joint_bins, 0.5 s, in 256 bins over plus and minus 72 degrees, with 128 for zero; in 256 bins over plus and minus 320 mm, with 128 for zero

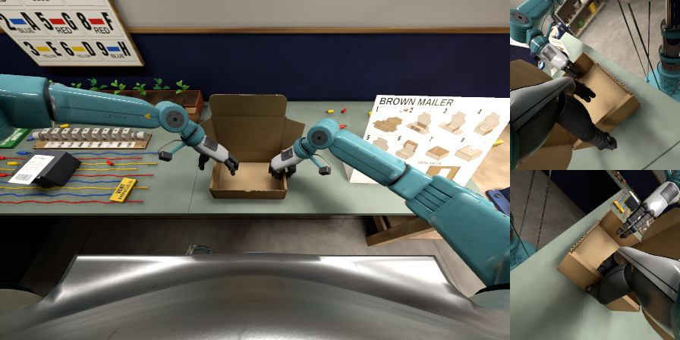R joints 45 33 -60 96 71 -70 -39, 404 -97 37, 0 -12 -99, 4 99 -12, 3, tips 15 37 122, 18 54 122, 4 56 123. L joints 96 37 -122 99 -66 37 131, 408 129 81, 2 13 -99, 6 99 13, 91, tips 15 4 124, 21 -101 125, 4 -101 125. Torso joints 472. Base. Head 0 57. Camera 93 1 566, 54 0 -84, 0 -100 0

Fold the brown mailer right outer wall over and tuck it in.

127 128 128 126 129 129 125 0 128 129 128 128 129 129 128 129 128 116 130 143 140 137 108 124 236 128 128 128 128 128 128 128 128 128 128 128 128 128 128 128
